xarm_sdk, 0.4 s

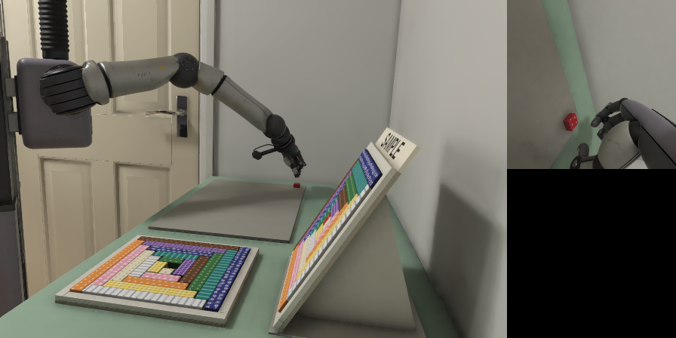R 715 -155 46, 37 -31 -87, 64 77 -1, 17, tips 14 19 90, 14 60 92, 5 36 62, -8 34 55. Base. Camera 18 -1165 302, 46 87 -19, 89 -46 3
arm.set_servo_cartesian([714.9, -155.5, 45.7, -179.4, 29.0, 140.7])
arm.set_gripper_position(178)
arm.move_thumb(13.7, 18.7, 90.2)
arm.move_index(13.9, 60.0, 91.5)
arm.move_middle(5.4, 36.5, 62.4)
arm.move_ring(-8.5, 33.6, 55.1)
base.move(0.0, 0.0, 0.0)

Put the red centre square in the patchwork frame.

arm.set_servo_cartesian([726.5, -146.5, 45.9, -179.6, 29.8, 140.6])
arm.set_gripper_position(176)
arm.move_thumb(13.8, 18.5, 90.2)
arm.move_index(14.0, 60.0, 91.5)
arm.move_middle(5.4, 36.5, 62.5)
arm.move_ring(-8.5, 33.7, 54.8)
